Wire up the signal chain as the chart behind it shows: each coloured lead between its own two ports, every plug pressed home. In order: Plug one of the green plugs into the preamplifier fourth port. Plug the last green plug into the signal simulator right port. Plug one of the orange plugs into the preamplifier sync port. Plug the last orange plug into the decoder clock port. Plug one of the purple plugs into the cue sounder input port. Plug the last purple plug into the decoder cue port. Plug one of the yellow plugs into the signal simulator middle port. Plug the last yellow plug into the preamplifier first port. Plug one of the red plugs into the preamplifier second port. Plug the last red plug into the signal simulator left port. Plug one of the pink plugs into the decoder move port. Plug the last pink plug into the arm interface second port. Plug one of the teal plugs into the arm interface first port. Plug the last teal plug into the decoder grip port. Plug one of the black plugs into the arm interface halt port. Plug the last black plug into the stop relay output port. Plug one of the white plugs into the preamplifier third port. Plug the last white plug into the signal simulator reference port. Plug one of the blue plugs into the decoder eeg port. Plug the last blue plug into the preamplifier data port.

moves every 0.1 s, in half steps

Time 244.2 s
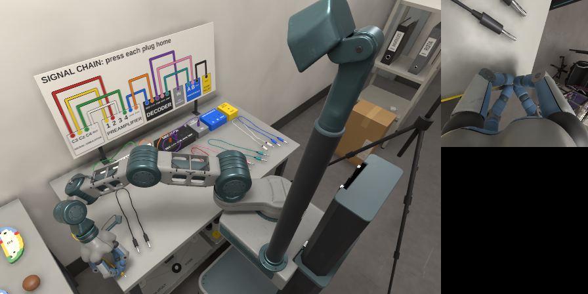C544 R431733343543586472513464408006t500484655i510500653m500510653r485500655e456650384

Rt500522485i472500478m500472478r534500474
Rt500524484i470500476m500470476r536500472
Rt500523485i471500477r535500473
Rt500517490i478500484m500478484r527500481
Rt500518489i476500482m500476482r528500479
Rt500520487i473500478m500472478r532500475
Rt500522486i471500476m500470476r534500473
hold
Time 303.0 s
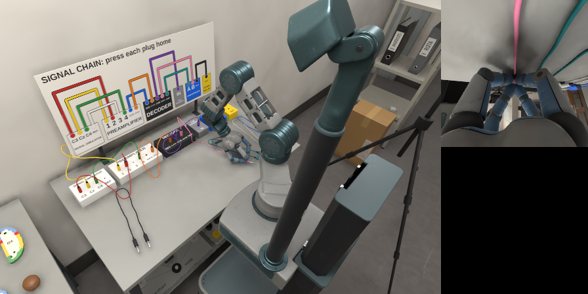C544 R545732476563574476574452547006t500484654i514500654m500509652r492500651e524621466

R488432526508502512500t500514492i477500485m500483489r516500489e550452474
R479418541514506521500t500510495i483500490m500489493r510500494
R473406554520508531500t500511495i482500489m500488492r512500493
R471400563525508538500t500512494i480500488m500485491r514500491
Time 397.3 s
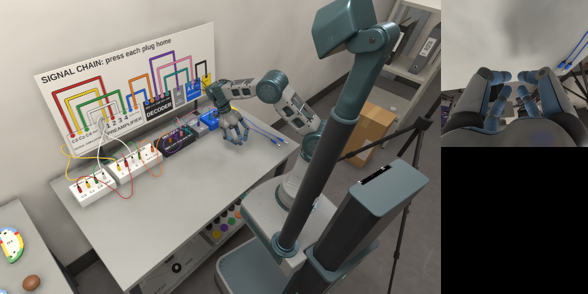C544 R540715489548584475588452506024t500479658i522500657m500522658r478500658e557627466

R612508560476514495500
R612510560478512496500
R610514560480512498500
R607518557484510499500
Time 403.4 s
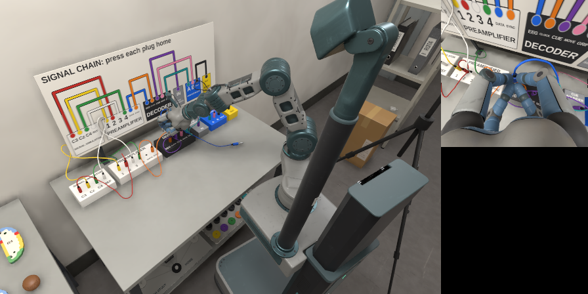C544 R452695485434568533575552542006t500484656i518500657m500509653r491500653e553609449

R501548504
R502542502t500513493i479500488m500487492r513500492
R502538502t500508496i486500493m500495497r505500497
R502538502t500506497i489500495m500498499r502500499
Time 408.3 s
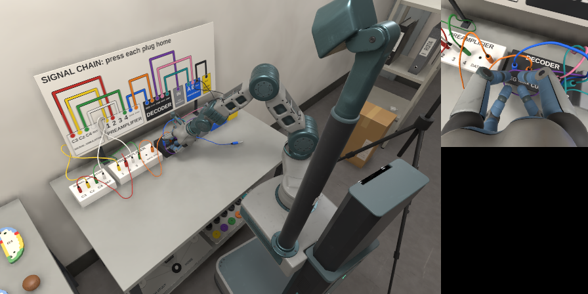C544 R461716481444577530581544540025t500478657i522500658m500521658r479500657e547614450

R594478499497482456500t500501500
R604490521495476444500
R599500535493474437500
R590504539493474433500
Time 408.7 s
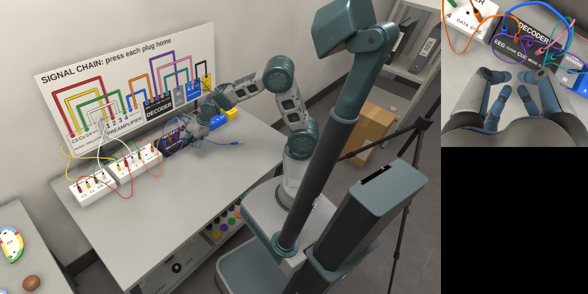C544 R483713483470593520584516552024t500479657i521500658m500521658r479500657e556608452

R582508537493474433500
R578510537493474433500
R580510539493474433500
R582510539493474433500
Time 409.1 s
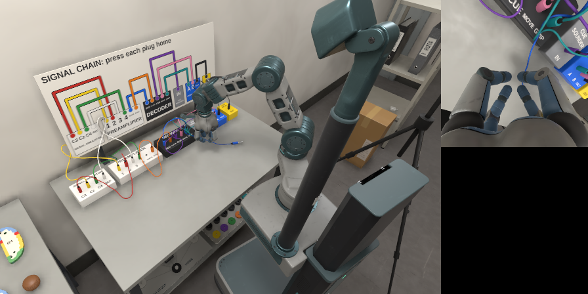C544 R501715491513598514571481567024t500479657i521500658m500521658r479500657e547611457

R584514538495474434500
R588518539495474434500
R592524537496476438500
R590526537497480446500
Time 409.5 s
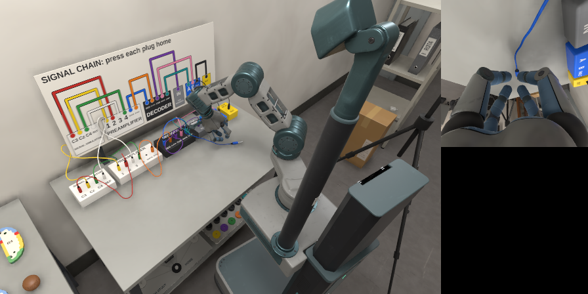C544 R520718499551584516544458580024t500479657i521500658m500521658r479500657e530620459

R577524532500486461500
R558520524501492478500
R534514513500496490500
R515506505501498496500
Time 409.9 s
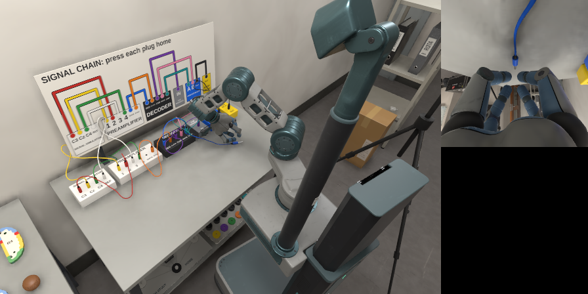C544 R533722505565574519530452583024t500479657i521500658m500521658r479500657e525625462

hold
hold
hold
R500516500
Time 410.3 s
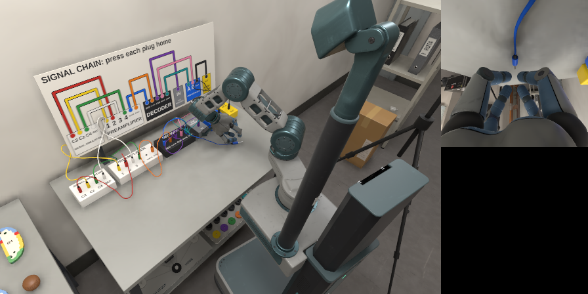C544 R534722505565573520529452583024t500479657i521500658m500521658r479500657e525625462

R500534500
R500542500
R500542502
R500534500
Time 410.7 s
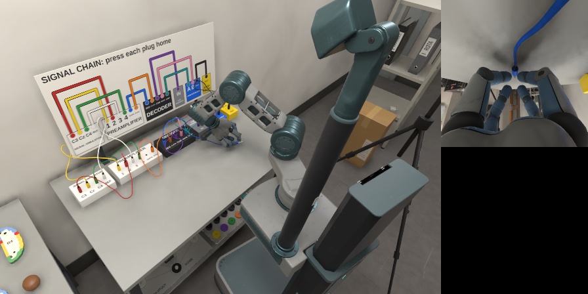C544 R533730505565573520529452583024t500479657i521500658m500521658r479500657e523630464

R500526500e499518504
R500514500e502512502
Ri500500501m500499499r501500499e502506502
Rt500503499i493500498m500492497r508500497
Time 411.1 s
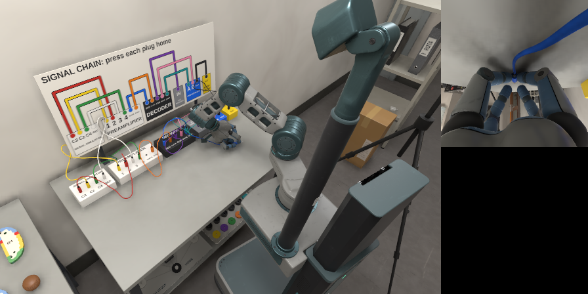C544 R533733505565573520529451582022t500480657i519500657m500521657r479500657e522632464

Rt500508497i487500494m500485493r515500493
Rt500511495i482500491m500482491r518500491
Rt500509496i484500492m500488494r511500494
Rt500507496i487500493m500495497r505500497
Rt500509495i484500491m500492495r508500495
Rt500518489i471500481m500480486r520500486
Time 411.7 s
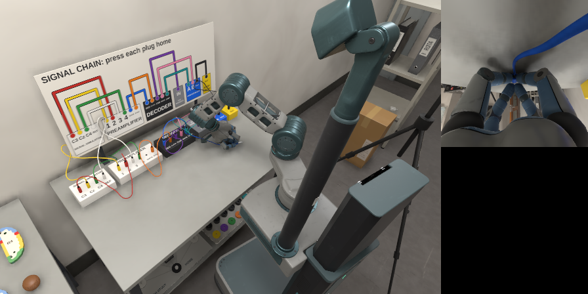C544 R533733505565573520529452582009t500482656i517500656m500510653r490500653e522632464

Rt500525484i462500472m500471477r529500477
Ri462500471m500471477
hold
hold
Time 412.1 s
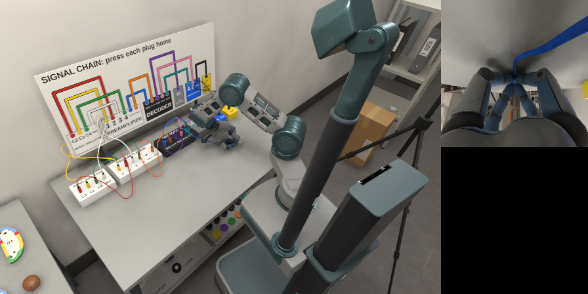C544 R533733505565573520529452583007t500483655i516500656m500509652r492500652e522632464

R494480499t500521488i467500476m500476482r524500482
R485456495499502504500t500519490i470500480m500479485r521500485
R464434484501504513500t500516492i474500483m500483488r517500488
R446422477501508523500t500511495i480500489m500489494r510500494
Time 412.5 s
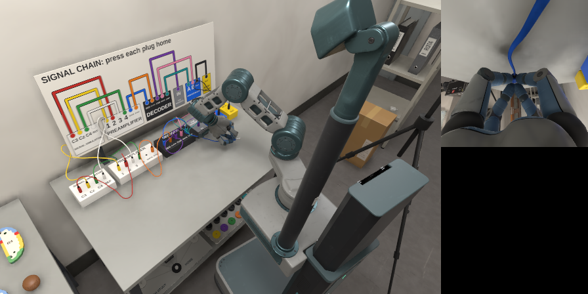C544 R528723503560577519534453582008t500482655i517500656m500509652r491500652e525627462

R428414471504510531500t500509496i484500492m500493496r507500496
R421412469504514538500t500511495i482500490m500490494r509500494
R415412466503516546500t500513494i479500488m500488492r512500493
R415412466502516549500t500514493i477500486m500485491r514500491
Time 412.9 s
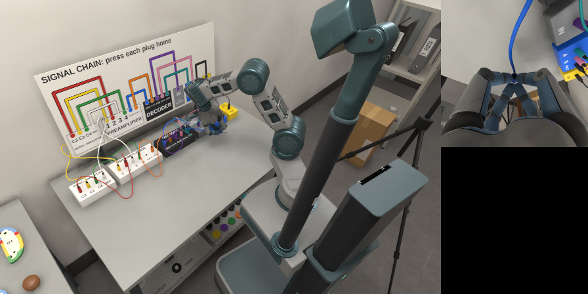C544 R510705496537591517554464576008t500482656i517500656m500510652r491500652e536614456

R417412467504518552500t500515492i476500485m500485490r515500490
R415412466503518556500t500514492
R415412466504518558500r514500491
R415412466504520560500e577478485
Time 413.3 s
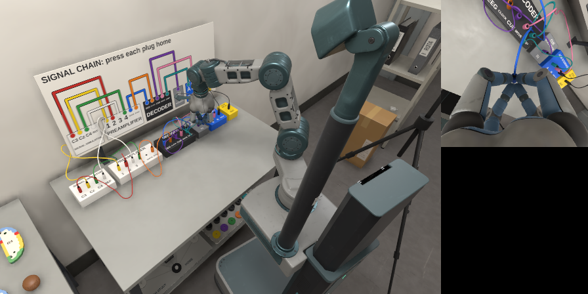C544 R491687489501598519573487567008t500482655i517500656m500509652r491500652e552605451

R416414464504520560500e566484485
R415416466502518560500
R409420465502518558500
R405426464503518556500
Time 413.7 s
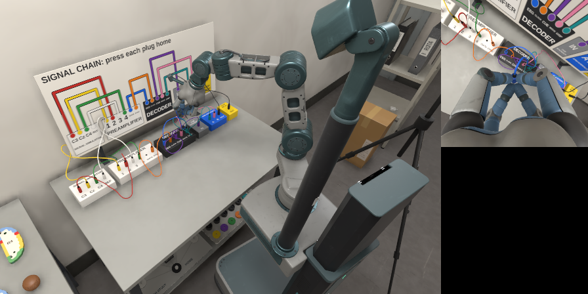C544 R472669482464590524581518556008t500482655i517500656m500509652r491500652e563602448

R395442464504516552500
R386460466504514548500
R377480471505514544500
R377502473504512538500
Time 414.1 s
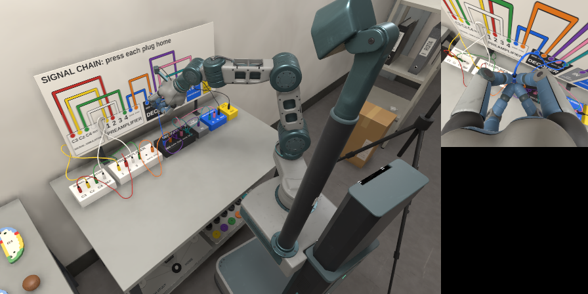C544 R447661475440574531577542548008t500482655i517500656m500509652r491500652e558602445

R392536471503508527500
R414570472503504517500
R454602476502502509500
R490622481e460536494
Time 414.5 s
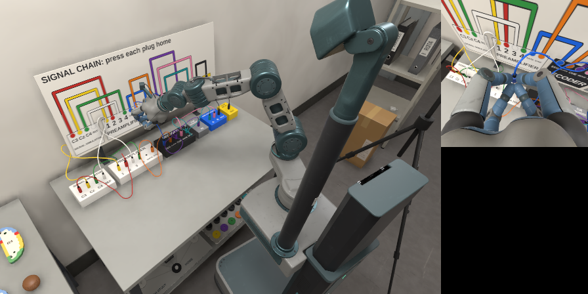C544 R432677470434567534574549546008t500482655i517500656m500509652r491500652e543608442

R509630486
R512630490
R508624491
R507610495t500511495i479499488m500488493r511500493
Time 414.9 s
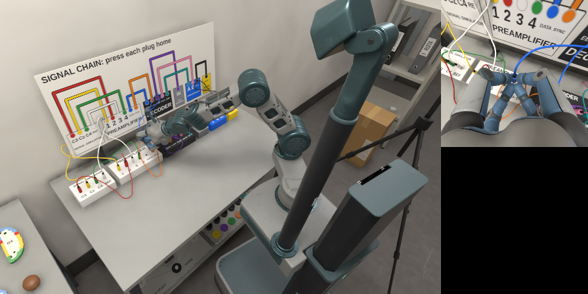C544 R434703467434567534574549547008t500482655i517500656m500509652r491500652e535615441

R506584499t500513493i477499486m500486491r514500491
R504560501i477499486
R502534500t500511494i480499488m500489493r511500493
Rt500506498i488499494m500496498r503500499
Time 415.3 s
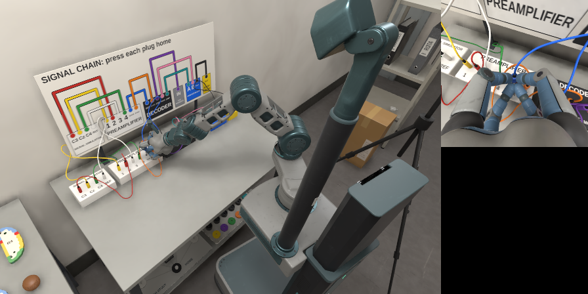C544 R435714467434567534574549547009t500482656i517500656m500510653r491500652e529621441

Rt500504499i491499496m500499500r501500500
R500500500i491499495
Rt500506497
hold
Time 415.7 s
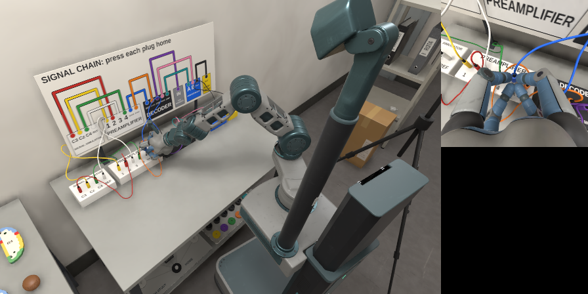C544 R435714467434567534574549547012t500481657i517500656m500511654r489500653e529621441

hold
R500508502t500510495i485500492m500492495r507500495
R498518502t500512494i483500491m500490493r510500494
R498520502t500512494i482500490m500489493
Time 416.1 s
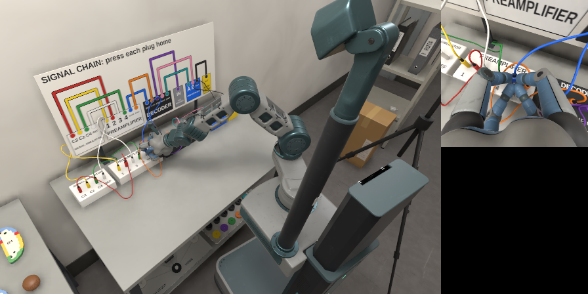C544 R434717468434567534574549547010t500481656i517500656m500510653r490500652e528622441

R500516500498500498500m500490494r510500494
R500512500499500496500
R500516500497500493500
R500520498497500493500t500513494i480500489m500488493r512500493
